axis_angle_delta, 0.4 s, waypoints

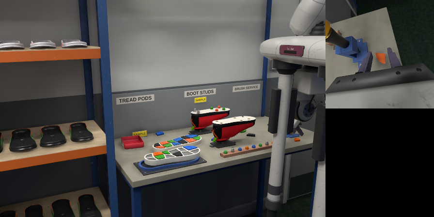R 584 -237 52, 19 -69 -70, -97 -26 0, 43. Base. Camera -907 768 597, 96 -15 -23, -16 -99 -2

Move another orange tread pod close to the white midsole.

position: 0.6 -0.8 -2.9; rotation: 0.05 -0.03 1.00 1.7
base: 0.0 0.0 0.0
